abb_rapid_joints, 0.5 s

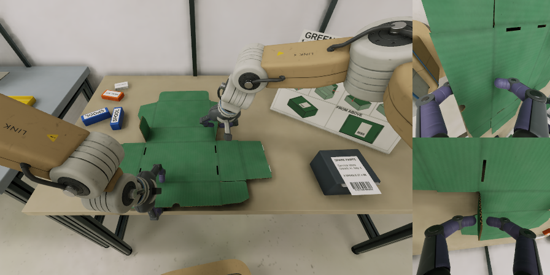R joints 96 13 -112 77 -54 -12 71, 554 -130 852, 43 10 -90, 9 98 16, 16, tips 0 -17 130, 0 16 130. L joints 103 3 -128 119 -45 -33 5, 365 63 815, 39 -23 -89, 89 -15 43, 44, tips 0 30 130, 0 -30 131. Torso joints 467. Base. Head -10 49. Camera 102 -14 1333, 64 -12 -76, -18 -98 0
T_ROB_R: MoveAbsJ [96.2,12.9,-111.8,76.7,-54.3,-11.6,71.4], vmax, fine, tool0;
T_ROB_R: g_MoveTo 16.0;
T_ROB_R: Set_thumb [0.0,-16.5,130.1];
T_ROB_R: Set_index [0.0,16.1,130.3];
T_ROB_L: MoveAbsJ [103.0,3.3,-128.0,118.6,-45.4,-33.2,5.3], vmax, fine, tool0;
T_ROB_L: g_MoveTo 43.7;
T_ROB_L: Set_thumb [0.0,30.4,130.0];
T_ROB_L: Set_index [0.0,-29.9,130.7];
Set_torso [467.5];
Set_base [0.0,0.0,0.0];
Set_head [-10.2,49.0];

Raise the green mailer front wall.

T_ROB_R: MoveAbsJ [94.0,8.1,-107.2,69.2,-59.2,3.5,71.6], vmax, fine, tool0;
T_ROB_R: g_MoveTo 5.4;
T_ROB_R: Set_thumb [0.0,-11.9,129.2];
T_ROB_R: Set_index [0.0,9.9,129.4];
T_ROB_L: MoveAbsJ [103.1,3.3,-127.9,118.6,-45.4,-33.1,5.3], vmax, fine, tool0;
T_ROB_L: g_MoveTo 43.5;
T_ROB_L: Set_thumb [0.0,30.5,129.7];
T_ROB_L: Set_index [0.0,-29.7,130.4];
Set_base [0.0,-0.1,0.0];
